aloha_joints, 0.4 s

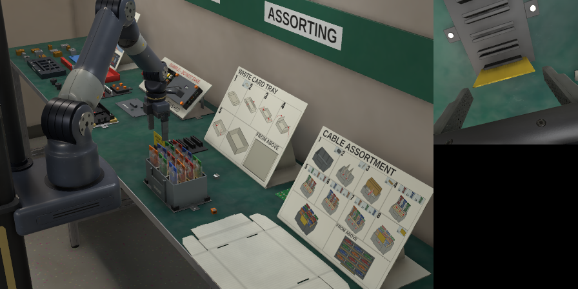R joints -37 54 80 0 46 37, 456 299 92, -1 0 -100, 0 -100 0, 100. Torso joints 581. Base. Camera -359 -1503 1000, 45 78 -44, 86 -51 0
[-0.645, 0.950, 1.398, 0.002, 0.803, 0.638, 0.90, 0.581, 0.000, 0.000, 0.000]

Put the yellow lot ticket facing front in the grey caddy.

[-0.647, 0.998, 1.383, 0.003, 0.767, 0.640, 0.90, 0.581, 0.000, 0.000, 0.000]
